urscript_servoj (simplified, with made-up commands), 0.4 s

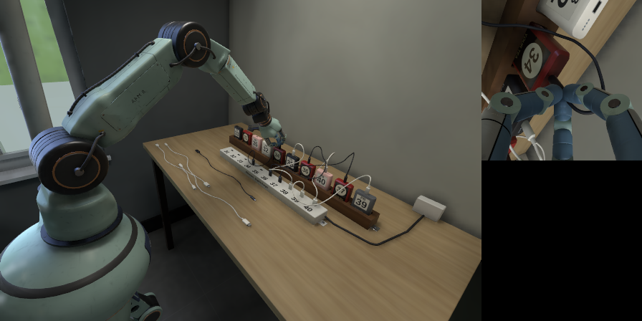R joints -10 44 83 -35 12 41, 733 99 140, 64 0 -77, 77 0 64, 0, tips 0 -8 146, 7 5 147, -6 5 147. Torso joints 314. Base. Camera 25 -560 556, 53 70 -48, 81 -59 3
servoj([-0.1694, 0.7653, 1.4405, -0.6139, 0.2070, 0.7235])
rq_move(255)
set_thumb([0.000, -0.008, 0.146])
set_index([0.007, 0.005, 0.147])
set_middle([-0.006, 0.005, 0.147])
set_torso([0.314])
set_base([0.000, 0.000, 0.0000])

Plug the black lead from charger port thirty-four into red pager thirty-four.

servoj([-0.1691, 0.7653, 1.4376, -0.5984, 0.2105, 0.7076])
set_thumb([0.000, -0.001, 0.142])
set_index([-0.004, -0.002, 0.140])
set_middle([0.006, -0.003, 0.140])
set_base([0.000, 0.000, -0.0001])
